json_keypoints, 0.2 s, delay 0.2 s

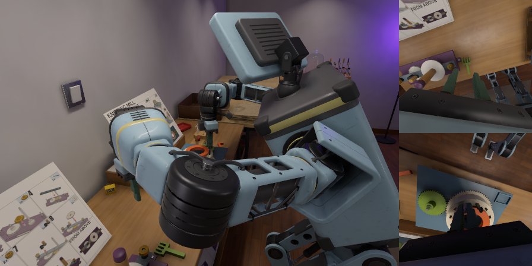R 420 -125 145, -1 3 -100, -51 86 3, 8. L 484 310 211, -1 -1 -100, -49 -87 1, 34. Base. Camera 168 761 620, 29 -86 -41, -95 -30 -4
{"right": {"points": [420.7, -128.1, 265.3, 426.7, -136.9, 145.0, 412.5, -112.8, 145.8]}, "left": {"points": [484.8, 310.3, 330.6, 470.6, 286.2, 210.9, 497.1, 332.9, 210.4]}, "base": [0.0, 0.0, 0.000]}

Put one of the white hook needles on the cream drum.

{"right": {"points": [420.7, -128.1, 264.5, 430.6, -143.3, 144.0, 408.7, -106.4, 145.2]}, "base": [-0.2, 0.1, 0.000]}
